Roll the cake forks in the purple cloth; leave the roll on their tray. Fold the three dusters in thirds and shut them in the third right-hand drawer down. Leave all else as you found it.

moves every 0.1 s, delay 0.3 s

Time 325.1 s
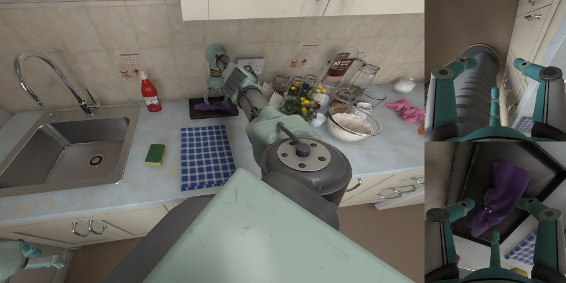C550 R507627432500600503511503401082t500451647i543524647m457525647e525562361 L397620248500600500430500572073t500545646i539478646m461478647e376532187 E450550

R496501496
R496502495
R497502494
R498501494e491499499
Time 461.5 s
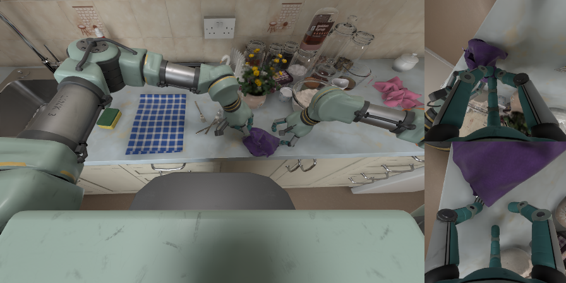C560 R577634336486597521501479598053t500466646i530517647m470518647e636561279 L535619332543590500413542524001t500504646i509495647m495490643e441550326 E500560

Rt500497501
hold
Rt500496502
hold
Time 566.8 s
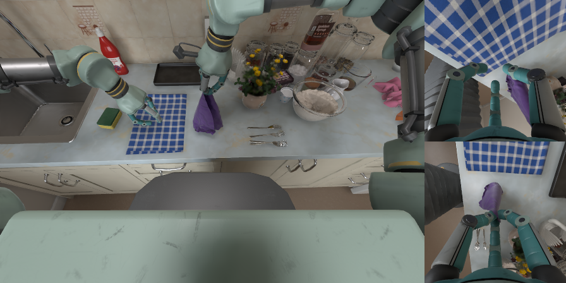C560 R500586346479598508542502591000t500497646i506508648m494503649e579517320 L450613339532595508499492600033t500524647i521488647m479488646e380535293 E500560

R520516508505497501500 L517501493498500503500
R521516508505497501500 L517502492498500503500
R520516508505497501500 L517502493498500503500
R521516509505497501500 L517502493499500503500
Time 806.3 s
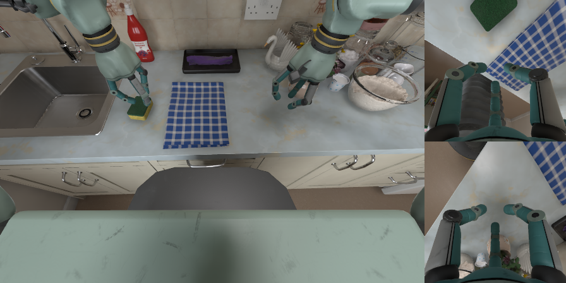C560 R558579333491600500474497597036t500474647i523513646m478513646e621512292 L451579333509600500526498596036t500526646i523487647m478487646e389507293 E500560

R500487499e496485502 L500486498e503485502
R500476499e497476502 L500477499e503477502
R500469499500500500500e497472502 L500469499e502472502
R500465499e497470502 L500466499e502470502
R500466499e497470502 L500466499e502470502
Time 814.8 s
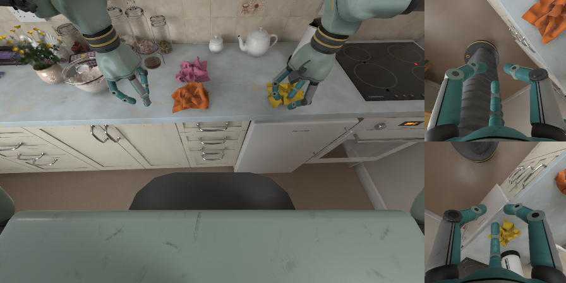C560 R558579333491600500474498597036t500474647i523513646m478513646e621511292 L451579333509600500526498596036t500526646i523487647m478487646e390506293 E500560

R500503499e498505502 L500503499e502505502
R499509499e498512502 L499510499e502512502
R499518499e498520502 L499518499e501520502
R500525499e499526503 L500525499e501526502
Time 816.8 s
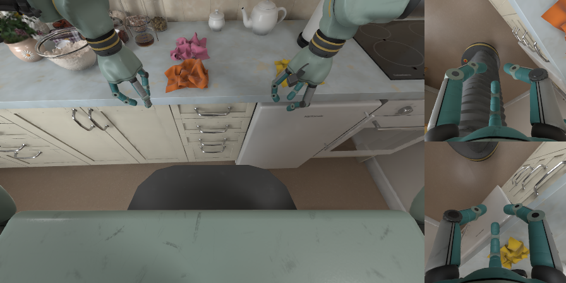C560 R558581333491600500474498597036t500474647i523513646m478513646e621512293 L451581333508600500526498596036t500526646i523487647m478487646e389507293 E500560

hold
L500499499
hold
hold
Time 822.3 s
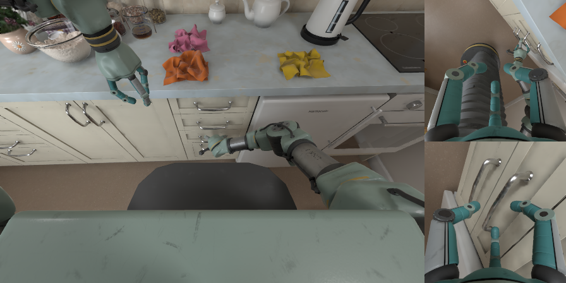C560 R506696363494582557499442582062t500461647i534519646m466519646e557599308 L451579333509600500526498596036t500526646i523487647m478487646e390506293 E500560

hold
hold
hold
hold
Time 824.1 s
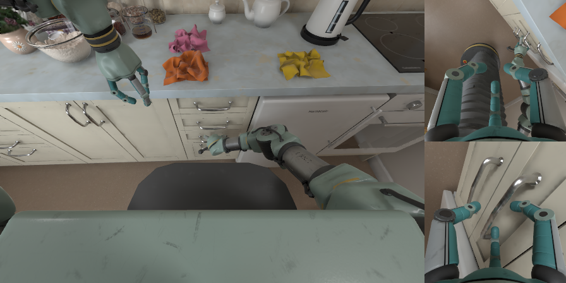C560 R506699365495582557499443582056t500465647i532518646m469518646e552600307 L451579333509600500526498596036t500526646i523487647m478487646e390506293 E500560

Rt500505500i496498500m504498500
Rt500505500i496498500m504498500
Rt500505500i496498500m504498500
Rt500505500i496498500m504498500
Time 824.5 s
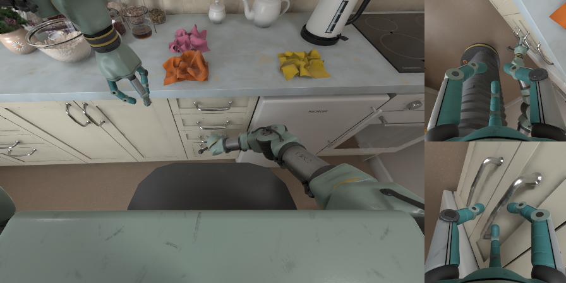C560 R506699365495582557499443582045t500471647i527516646m473515646e552600307 L451579333509600500526498596036t500526646i523487647m478487646e390506293 E500560

Rt500505500i496498500m504498500
Rt500505500i496498500m504498500
Rt500505500i496498500m504498500
Rt500505500i496498500m504498500
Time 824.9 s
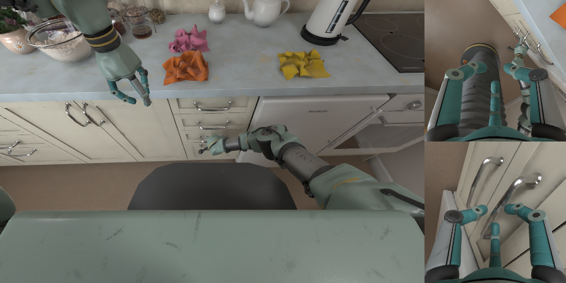C560 R506699365495582557499443582033t500478647i522513646m478513646e552600307 L451579333509600500526498596036t500526646i523487647m478487646e390506293 E500560

Rt500505500i496498500m504497500
Rt500505500i496497500m504497500
Rt500505500i496497500m504497500
Rt500500499i496497500m504498500
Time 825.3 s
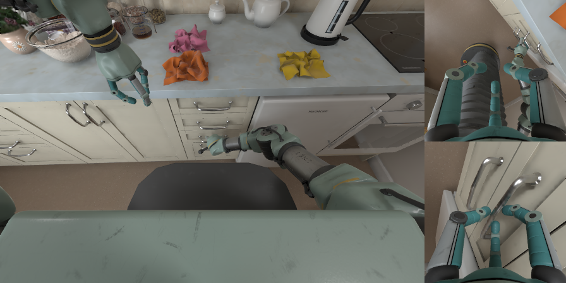C560 R506699365495582557499443582022t500484647i518511646m483510647e552600307 L451579333509600500526498596036t500526646i523487647m478487646e390506293 E500560

Rt500499499i496498500m504498500
Ri496498500m505497500
Ri496498500m505497500
Ri496497500m505497500
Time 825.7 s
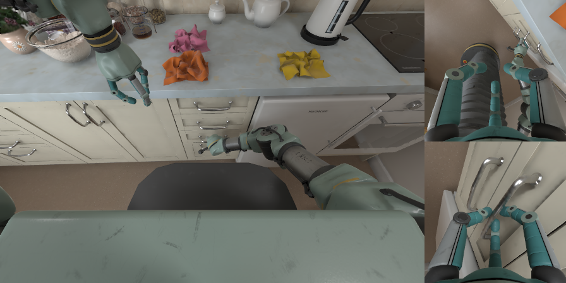C560 R506699365495582557499443582015t500484647i513508647m487508647e552600307 L451579333509600500526498596036t500526646i523487647m478487646e390506293 E500560

Ri496497500m505497499
Ri495497500m506496499
Ri495497500
Rm503498499
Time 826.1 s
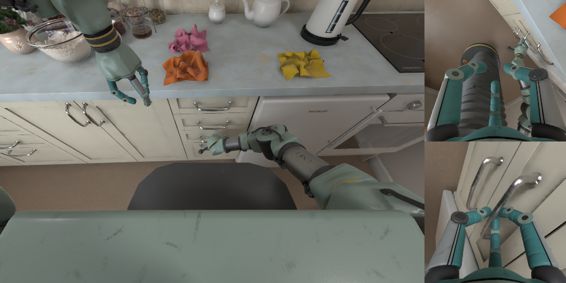C560 R506699365495582557499443582009t500483647i509505647m491506647e552600307 L451579333509600500526498596036t500526646i523487647m478487646e390506293 E500560

Rt500513494i484491489m516490489
Rt500525485i471483473m529482473
Rt500532477i464479459m537478459
Rt500530478i465480461m536479461
Rt500530479i465481463
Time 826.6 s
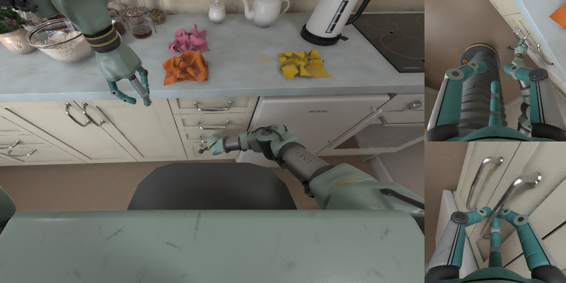C560 R506699365495582557499443582001t500486646i505503646m495503646e552600307 L451579333509600500526498596036t500526646i523487647m478487646e390506293 E500560

Rm535480463
hold
hold
hold
hold
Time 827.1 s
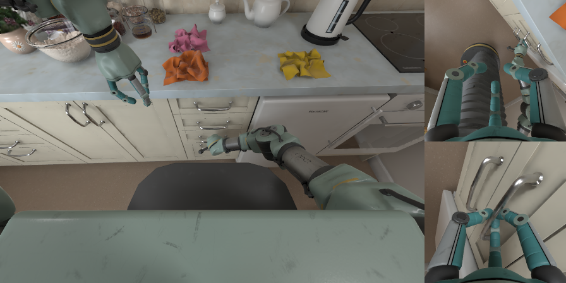C560 R506700365495582557499443582000t500487645i505502645m495502645e552601306 L451579333509600500526498596036t500526646i523487647m478487646e390506292 E500560

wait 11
R501495495
R501495492
R501495487
R501495483
R501495479
R501494477
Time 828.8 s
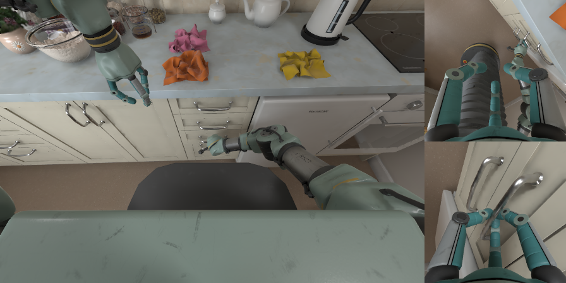C560 R506700364496582558499442582000t500488645i505503645m495503645e553601306 L451579333509600499526498596036t500526646i523487647m478487646e390506292 E500560

R501494477499499501500
R501494481
R501494485
R501494486e505497502
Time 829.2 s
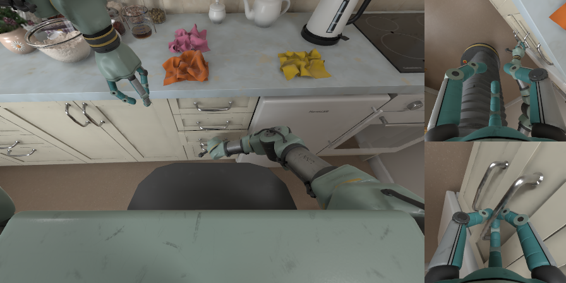C560 R506700358495582557499443582000t500488645i505502645m495502645e556602306 L451579333509600500526498596036t500526646i523487647m478487646e390506292 E500560

R501493484499500500500e505497503
R501493484
R501493486
R501493489
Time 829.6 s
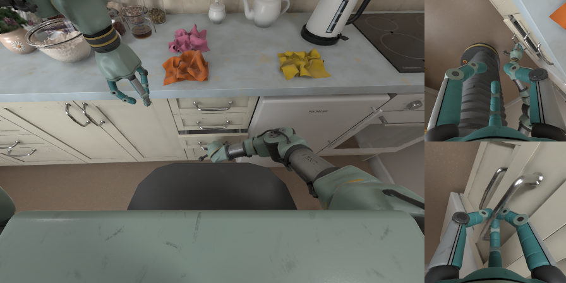C560 R507700353494582557498443582000t500487645i505502645m495502645e559602306 L451579333509600500526498596036t500526646i523487647m478487646e390506292 E500560

hold
hold
hold
hold
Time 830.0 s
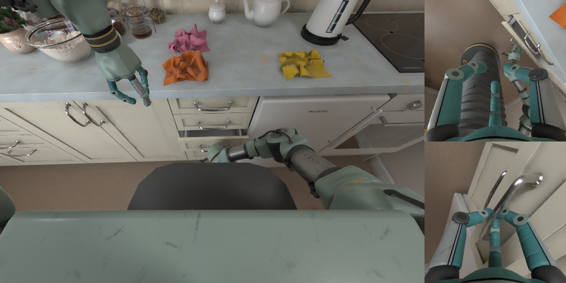C560 R507700349495583556498444583000t500487645i505501645m495502645e560602305 L451579333509600500526498596036t500526646i523487647m478487646e390506292 E500560

R500493496500500500500
R500493492499500500500
R501494485498500500500
R501494481498500500500
R501494478497500500500
R501494478497500500500e506499501
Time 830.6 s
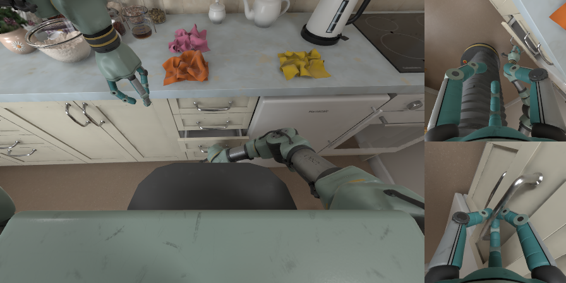C560 R507700348495583555498445583000t500487645i505502645m495502645e561603305 L451579333509600500526498596036t500526646i523487647m478487646e390506292 E500560

R501494478497500500500e505498502
R501494478497500500500
R501494478497500500500
R501494477497500500500
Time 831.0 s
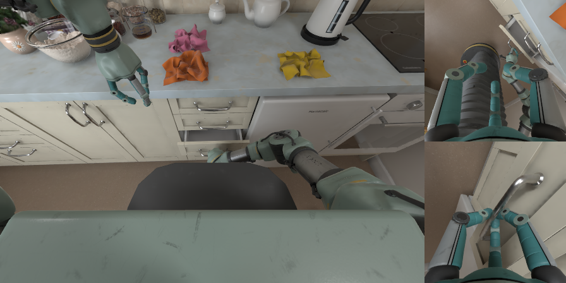C560 R507700341495585553498447585000t500487645i505502645m495502645e563603304 L451579333509600500526498596036t500526646i523487647m478487646e390506293 E500560

R501494477497500500500
R501495477497500500500
R501495478497500500500e504500499
R501495478497500500500e503500500
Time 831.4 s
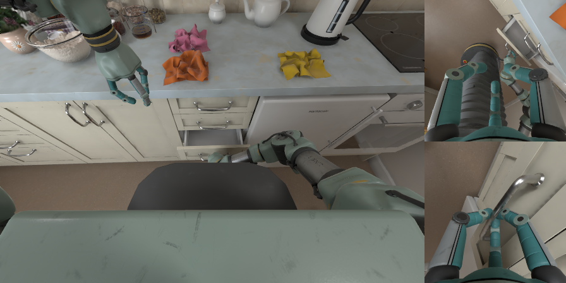C560 R507700334495587550498450587000t500487645i505502645m495502645e565604303 L451579333509600500526498596036t500526646i523487647m478487646e390506292 E500560

R501495477497500500500e503500499
R501495477497500500500e504501498
R501495477497500500500
R501495477497500500500
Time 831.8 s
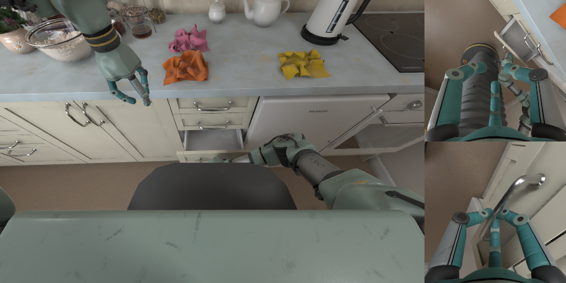C560 R508700327495588547498453588000t500487645i505501645m495502645e567605302 L451579333509600500526498596036t500526646i523487647m478487646e390506293 E500560

R501495477497500500500
R501495477496500500500
R501495477
R501495478497500500500e502501499
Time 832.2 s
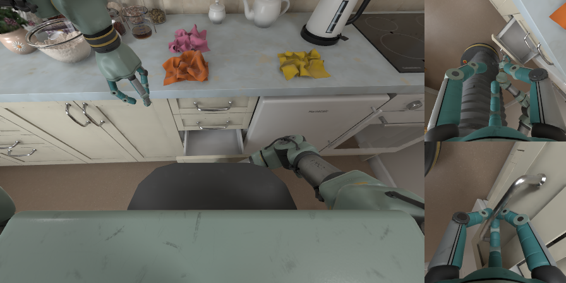C560 R508700320495590544498456590000t500487645i505501645m496502645e568607301 L451579333509600500526498596036t500526646i523487647m478487646e390506293 E500560

R501495480497500500500
R501495484
R501495490
hold
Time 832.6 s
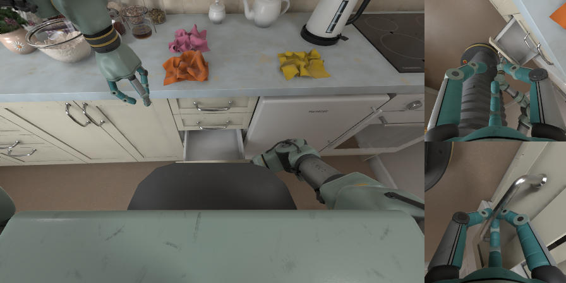C560 R508700312496591541498459591000t500487645i505501645m496502645e569608299 L451579333509600500526498596036t500526646i523487647m478487646e390506293 E500560

hold
hold
R501499499500500500500
hold
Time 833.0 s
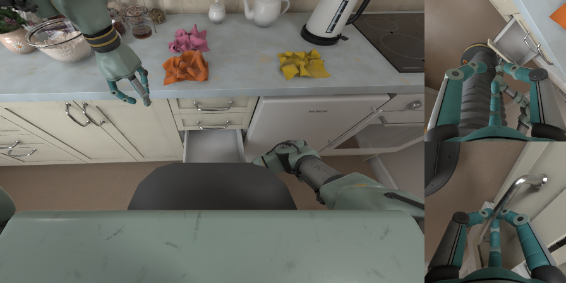C560 R508700310496592539498460592000t500487645i505501645m496502645e569609299 L451579333509600500526498596036t500526646i523487647m478487646e390506293 E500560

R501498499
hold
R501499499
hold
Rt500528480i466482463m534481463
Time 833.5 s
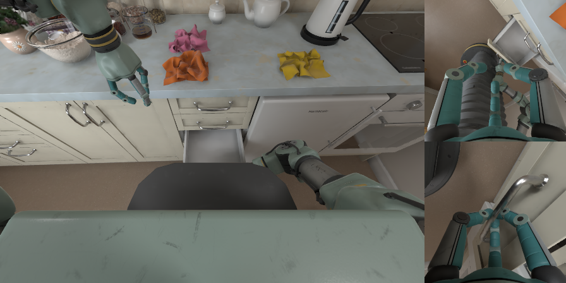C560 R508700310496592540498460592000t500488644i505501645m496502645e569609299 L451579333509600500526498596036t500526646i523487647m478487646e390506293 E500560

Ri467482464
Rm533481464
R500497499t500522484i473485471m527484471
Rt500504495i494497490m506496490
Rt500484501i519512501m480511501
Rt500479503i527516504m472515504
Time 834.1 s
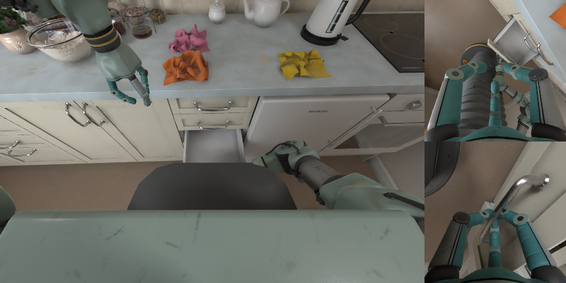C560 R508701310496592540498460592000t500489644i505500644m496501644e569609299 L451579333509600500526498596036t500526646i523487647m478487646e390506293 E500560

Rt500478504i526514505m473514505
Rt500490502i514508503m485509503
Rt500498500i504503500m496503500
Ri500501500m501501500
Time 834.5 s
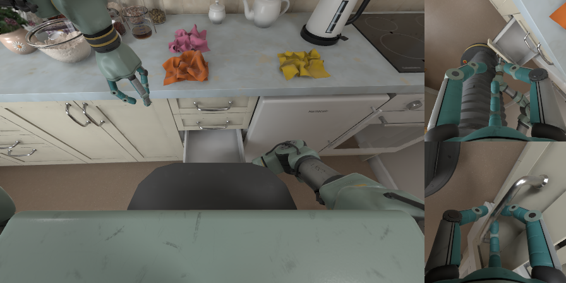C560 R508700310496592539498460592044t500469646i527513646m473513646e569609299 L451579333509600500526498596036t500526646i523487647m478487646e390506293 E500560

Ri498500500
R501499499m502500500
hold
Ri499500500
Rm501500500
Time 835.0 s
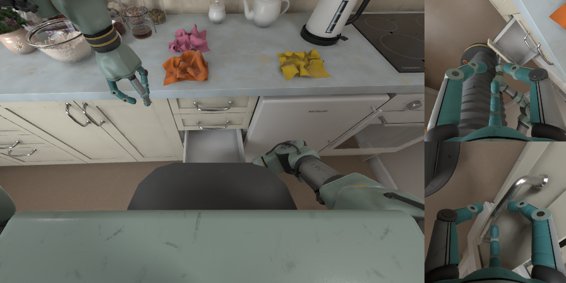C560 R508700310496592539498460592051t500467646i530516647m470516647e569609299 L451579333509600500526498596036t500526646i523487647m478487646e390506293 E500560

Ri499500500m501500500
Rt500501500m502500500
Ri499500500
Rm501500500
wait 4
R500488497499500501500 L504498499500496500500
R501476495498499503500 L508498500500492501500
R504463495497498505500e522481513 L514498501500486501500
R508456495496496506500e528475516 L519498502499482502500
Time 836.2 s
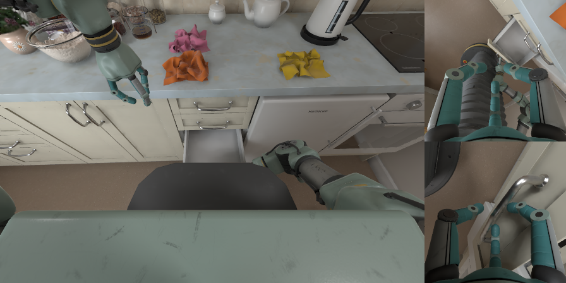C560 R508700310496592539498461592048t500468646i528516647m472516647e569609299 L451579333509600500525498597036t500526646i523487647m478487646e390506293 E500560

R512453497496495507500e533470517 L522498502499479501500
R514452497496494507500e536468515 L522498503499478502500
R517453499496494507500e537465513 L521498502499477501500
R519454500496494506500e537463512 L521498502499477502500
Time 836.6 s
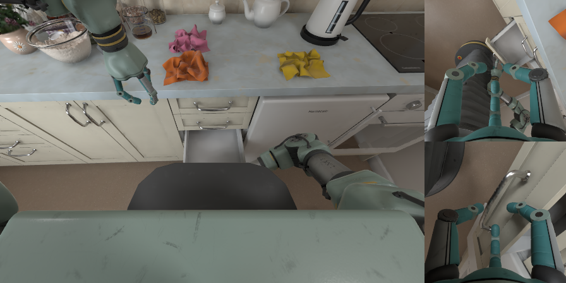C560 R510684308487593534496465594048t500468646i528516647m472516647e578602304 L457579334507600500503499600036t500526646i523487647m478487646e395505297 E500560

R525458505497494504500e537460510 L521498502499478501500
R529462508497493501500 L521498503500478502500
R533465511498493499500 L521497503500478501500
R534465512498493498500 L521498503500478502500
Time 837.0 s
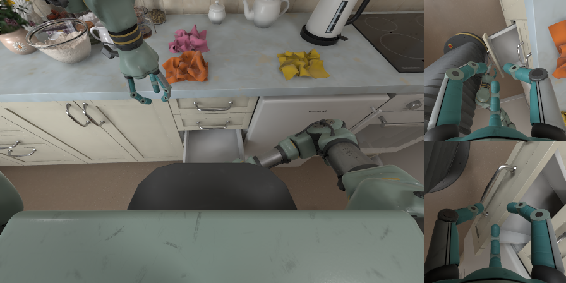C560 R516671308479593529492468595048t500468646i528516647m472516647e591589308 L463579336505600501479500598036t500526646i523487647m478487646e401503301 E500560

R535466512498494498500 L520498502499478501500
R535465512498494498500 L520498502499478502500
R535466512498494498500 L520498502499477501500
R534466512498493498500e531452492 L521498502499478502500
